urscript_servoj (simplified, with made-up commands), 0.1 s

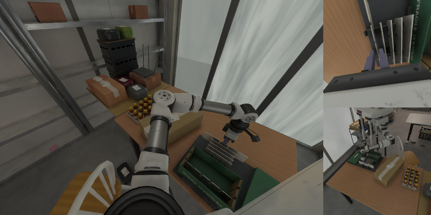R joints 20 97 97 99 84 82 35, 431 -486 121, 0 0 -100, -46 89 0, 14. Torso joints 619. Base. Head -21 41. Camera 249 -29 668, 70 -26 -66, -35 -94 0
servoj([0.3433, 1.6968, 1.6919, 1.7213, 1.4612, 1.4344, 0.6144])
rq_move(223)
set_torso([0.619])
set_base([0.000, 0.000, 0.0000])
set_head([-0.3585, 0.7215])

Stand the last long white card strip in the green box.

servoj([0.3488, 1.6654, 1.7279, 1.7213, 1.4978, 1.4032, 0.6160])
rq_move(255)
set_head([-0.3559, 0.7218])
